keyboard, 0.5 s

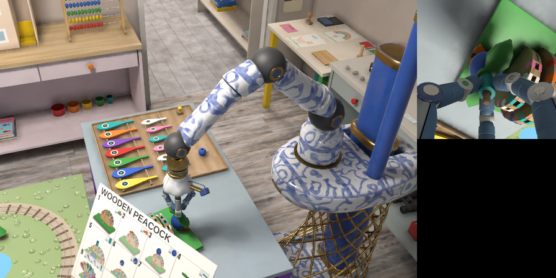R -73 1029 956, -1 100 0, -84 -1 -54, 14, tips 0 -16 146, 15 7 146, -11 7 146. Base. Camera 1140, 1 62 78, 100 -2 0

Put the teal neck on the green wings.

> z3 thumb 0 -8 3 index 8 6 3 middle -8 4 4
